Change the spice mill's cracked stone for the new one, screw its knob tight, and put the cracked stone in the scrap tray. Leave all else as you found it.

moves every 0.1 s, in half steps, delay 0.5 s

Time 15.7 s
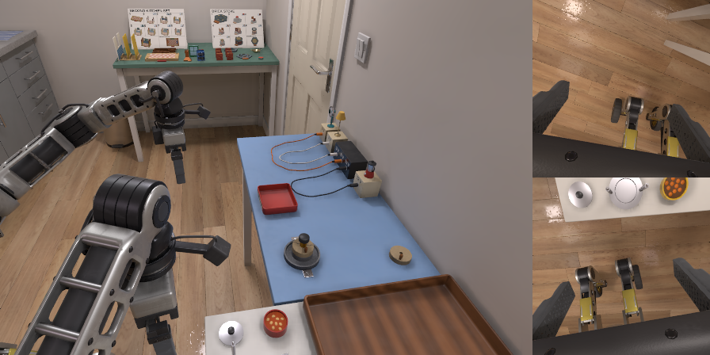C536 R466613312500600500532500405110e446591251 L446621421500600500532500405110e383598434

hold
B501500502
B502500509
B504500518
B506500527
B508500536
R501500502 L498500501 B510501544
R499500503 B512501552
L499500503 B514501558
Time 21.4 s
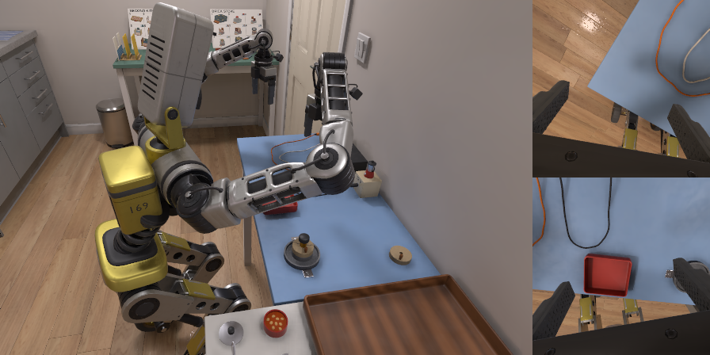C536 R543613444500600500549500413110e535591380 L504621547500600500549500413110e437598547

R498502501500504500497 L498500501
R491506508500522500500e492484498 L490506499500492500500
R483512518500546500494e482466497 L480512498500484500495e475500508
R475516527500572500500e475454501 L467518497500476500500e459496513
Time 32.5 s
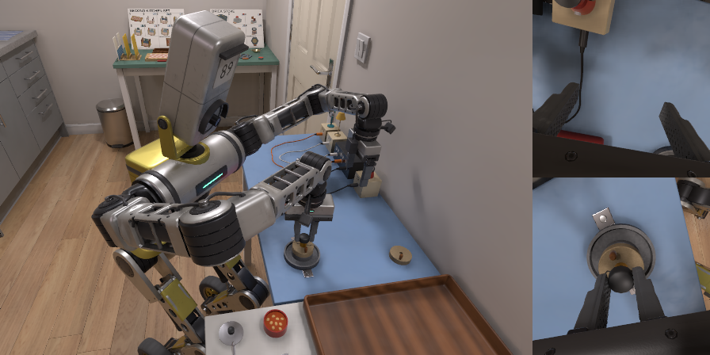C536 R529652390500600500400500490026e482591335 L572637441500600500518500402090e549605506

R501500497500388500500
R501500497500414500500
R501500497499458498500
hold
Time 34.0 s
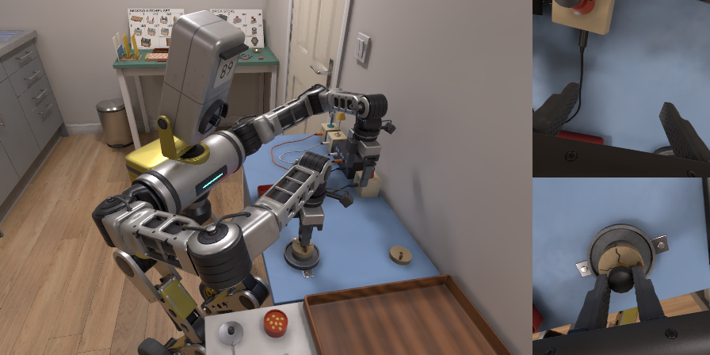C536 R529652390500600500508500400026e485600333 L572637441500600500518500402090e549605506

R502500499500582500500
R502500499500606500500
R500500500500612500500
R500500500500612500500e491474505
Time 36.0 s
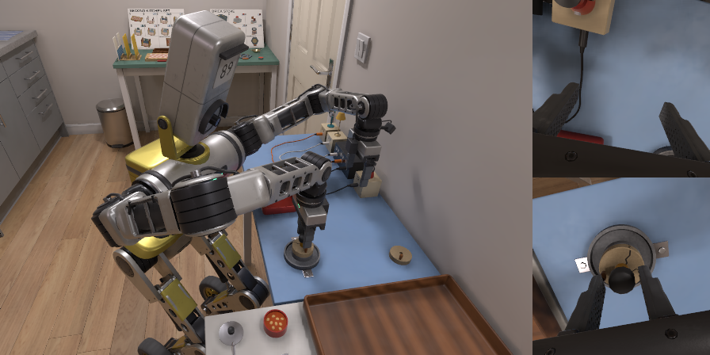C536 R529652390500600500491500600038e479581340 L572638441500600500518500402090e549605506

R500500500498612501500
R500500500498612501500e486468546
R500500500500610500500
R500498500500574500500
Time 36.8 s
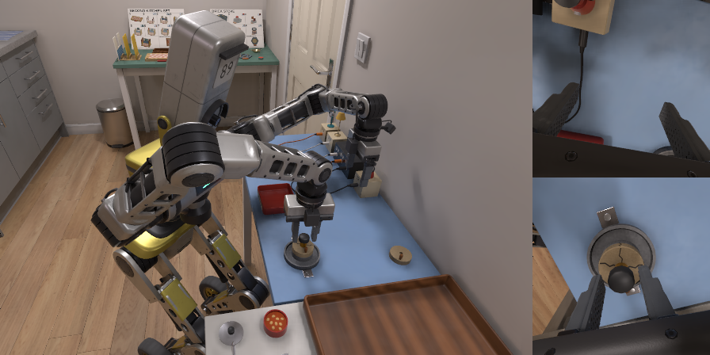C536 R529652390500600500600500499038e474568354 L572637441500600500518500402090e549605506

hold
hold
R500500500500496500494
R500500500500462500500
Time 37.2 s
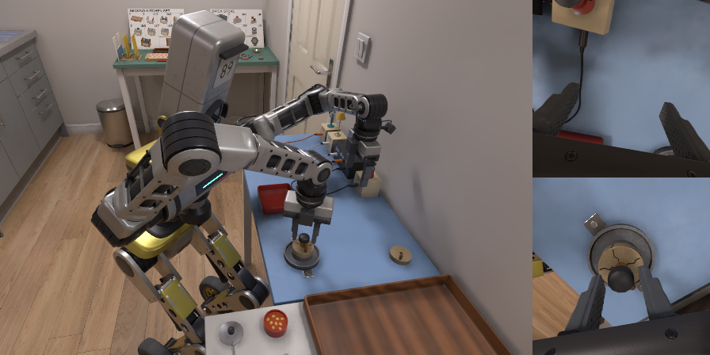C536 R529652390500600500597500476038e472566358 L572637441500600500518500402090e549605506

R500500500500418500500
R500500500500394500500
R500500500500388500500
R500500500500388500500
R500500500500388500500
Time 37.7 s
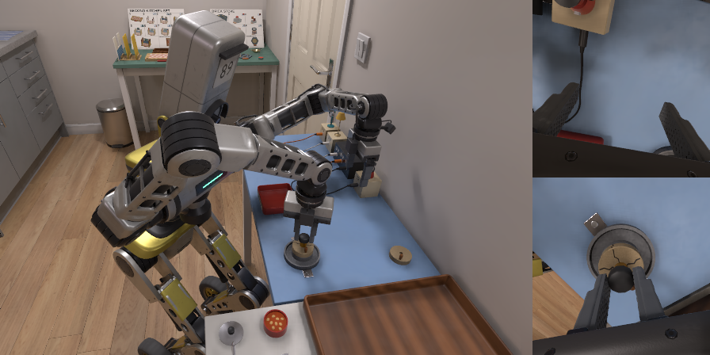C536 R529652390500600500598500480026e472566357 L572637441500600500518500402090e549605506

R500500500500388500500
R499500498500388500500e510528475
R499500498500388500500
R499500498500388500500
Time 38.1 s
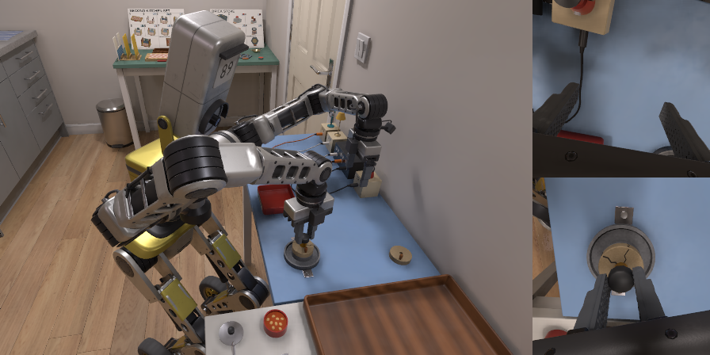C536 R529652390500600500584500554026e475571350 L572637441500600500518500402090e549605506

R499500498500388500500
R499500498500388500500
R499500498500388500500e508526486
R499500498500388500500
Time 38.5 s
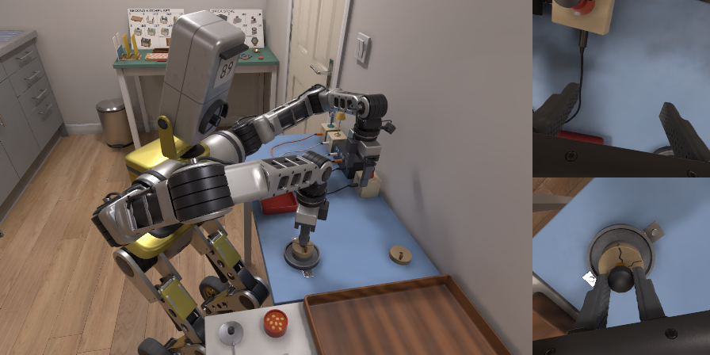C536 R529652390500600500516500599026e477578343 L572638441500600500518500402090e549605506

R498500497500386500500
R500500496500386500500
R500500496500388500500
R501500497499388498500e506520491
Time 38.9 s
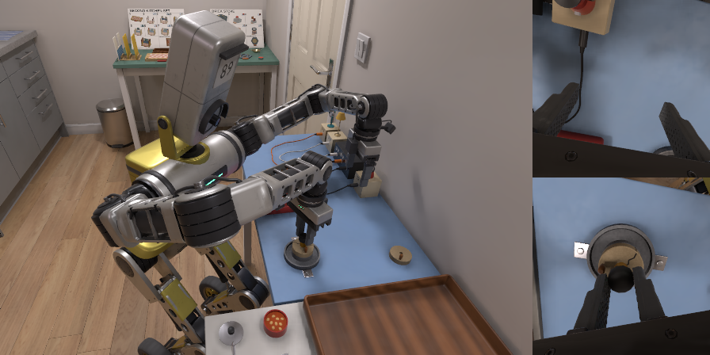C536 R529652390500600500437500578026e480585338 L572638441500600500518500402090e549605506

R501500497499388498500
R501500497499388498500
R501500497500388500500
R501500497500388500500e503520493
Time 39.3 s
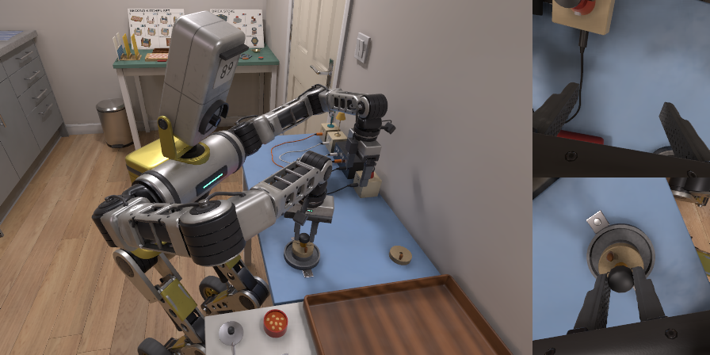C536 R529652390500600500400500505026e482591335 L572637441500600500518500402090e549605506

R501500497501388497500
R501500497501390497500
R501500497500426500500
R501500497500470500500
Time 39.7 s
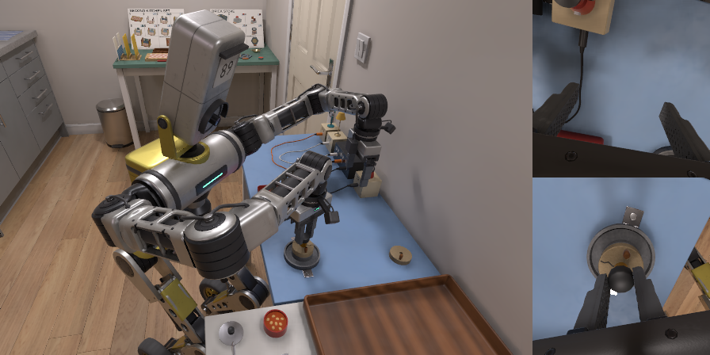C536 R529652390500600500429500429026e484596334 L572638441500600500518500402090e549605506

hold
hold
R500500500500500500500
hold
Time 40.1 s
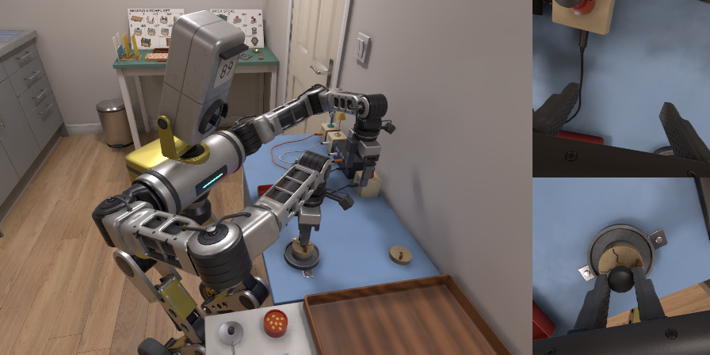C536 R529652390500600500501500400026e485601333 L572637441500600500518500402090e549605506

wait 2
R500500500500502500514
R500500500500500500511
R500500500500500500500
R500500500500530500500
R502500499500576500500
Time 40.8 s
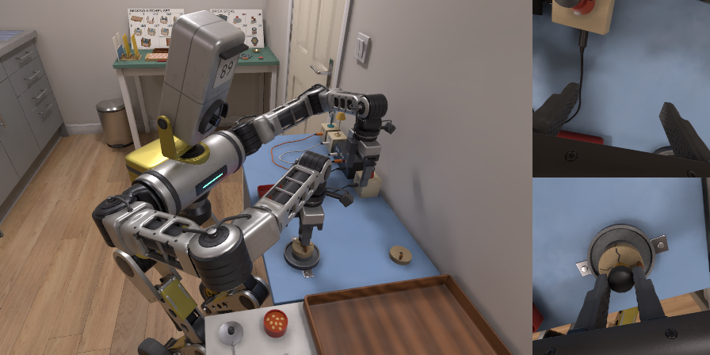C536 R529651390500600500508500400026e485601333 L572637441500600500518500402090e549605506

R502500499500604500500
R500500500500612500500
R498500501500612500500
R498500501500612500500e491474505
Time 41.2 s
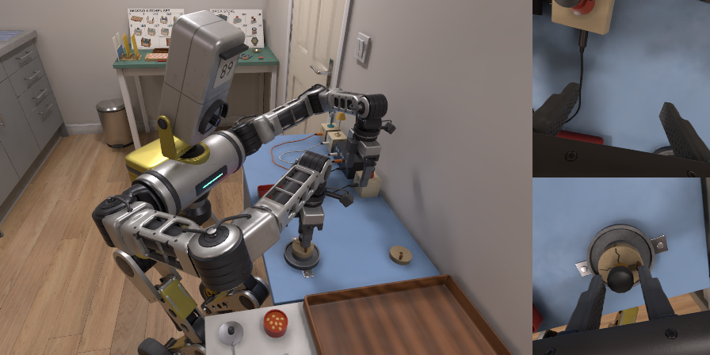C536 R529651390500600500508500400037e485601333 L572637441500600500518500402090e549605506

R500500500500612500500
R500500500502612499500
R500500500502612499500
R502500499500612500500e492472510
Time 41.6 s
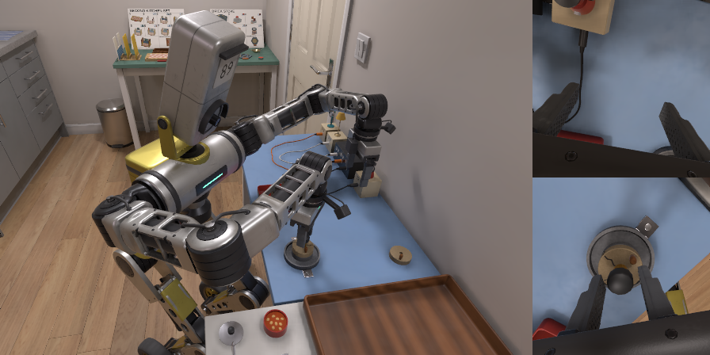C536 R529652390500600500444500417037e484599333 L572637441500600500518500402090e549605506

R501500502501612502500
R500500500500612500500
R499500498500614500500
R500500500500614500500e491468515
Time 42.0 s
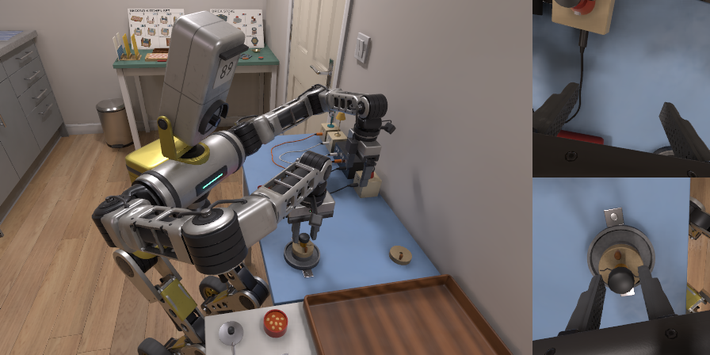C536 R529652390500600500401500486037e483594334 L572637441500600500518500402090e549605506

R500500500500612500500
R500500500500612500500
R500500500500612500500
R500500500500612500500e487468524
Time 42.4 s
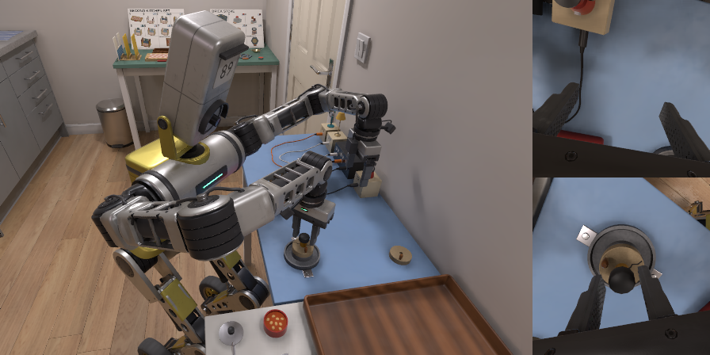C536 R529652390500600500423500564037e481588336 L572637441500600500518500402090e549605506

R500500500500612500500
R500500500500612500500
R500500500500612500500
R500500500501612502500
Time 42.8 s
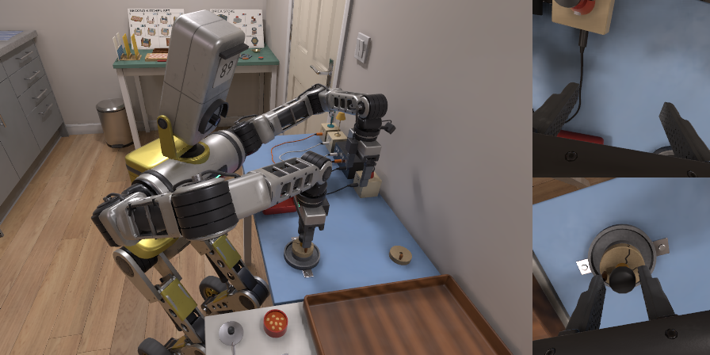C536 R529652390500600500497500600037e479582340 L572637441500600500518500402090e549605506

R500500500501612502500e486468539
R500500500500612500500
R500498500500582500500
R500500500500538500500
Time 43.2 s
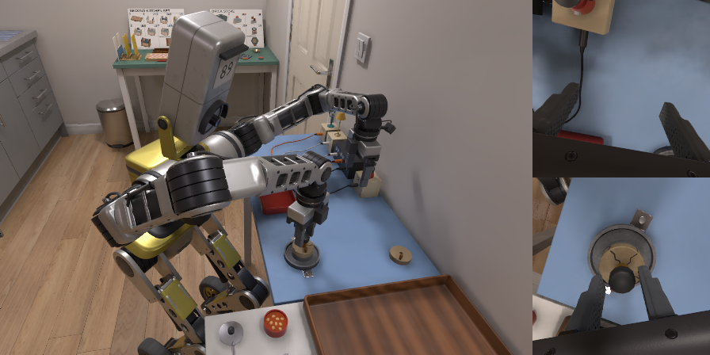C536 R529652390500600500572500569037e476575345 L572637441500600500518500402090e549605506

R500500500
R498500501500500500484
hold
hold
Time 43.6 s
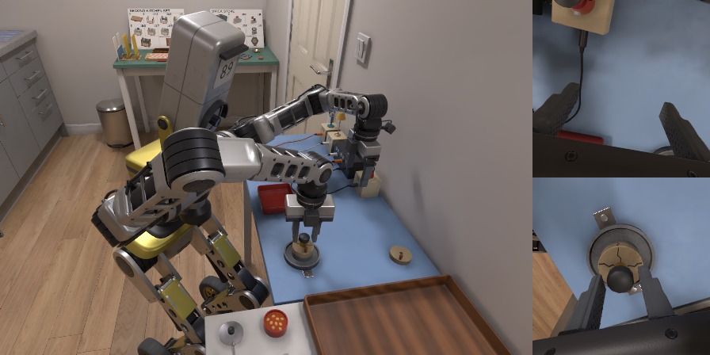C536 R529652390500600500600500493037e473568353 L572637441500600500518500402090e549605506

hold
hold
R500500500500470500494
R500500500500426500500
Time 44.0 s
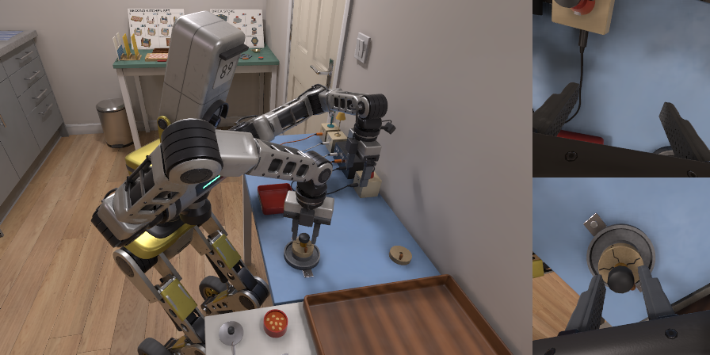C536 R529652390500600500597500476032e473567355 L572637441500600500518500402090e549605506

R500500500500396500500
R500500500500388500500
R500500500500388500500
R500500500500388500500
R500500500500388500500
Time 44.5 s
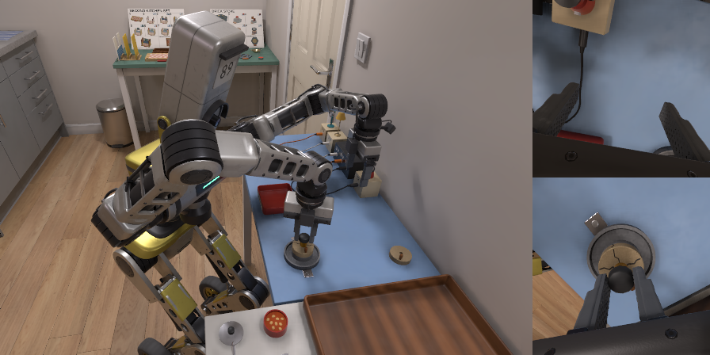C536 R529652390500600500599500484026e473568354 L572637441500600500518500402090e549605506

R499500498502388499500
R497500499502388499500e509526476
R497500499500388500500
R499500498500388500500
